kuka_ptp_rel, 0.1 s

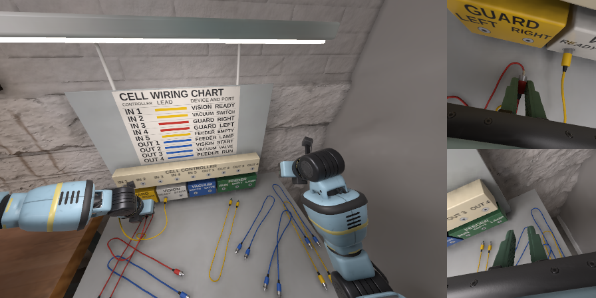R joints 37 13 -12 120 10 -105 18, 513 -238 250, 66 -1 -75, -1 -100 0, 21. L joints 93 55 -120 107 50 -53 81, 463 324 61, 39 7 -92, 18 -98 0, 13. Torso joints 519. Base. Head 0 34. Camera 97 0 642, 83 0 -56, 0 -100 0

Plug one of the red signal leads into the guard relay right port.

R: PTP_REL {A1 0.06, A2 -0.02, A3 -0.02, A4 -0.05, A5 -0.02, A6 0.00, A7 0.00}
L: PTP_REL {A1 -0.07, A2 -0.70, A3 0.34, A4 -1.63, A5 1.20, A6 0.31, A7 -0.93}
L: GRIP(0.0)
